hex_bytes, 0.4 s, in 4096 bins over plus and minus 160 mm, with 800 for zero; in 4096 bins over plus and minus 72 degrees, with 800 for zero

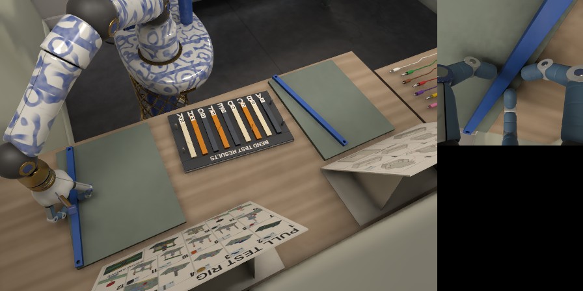R -387 732 239, 0 100 0, -95 0 -33, 34, tips 0 -27 132, 21 12 132, -21 12 131. Base. Camera 751, 2 87 50, 100 -3 0

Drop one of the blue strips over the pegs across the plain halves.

8047F9858800800800B9E8008297FD7E47EB7F681B7F07F7800800800
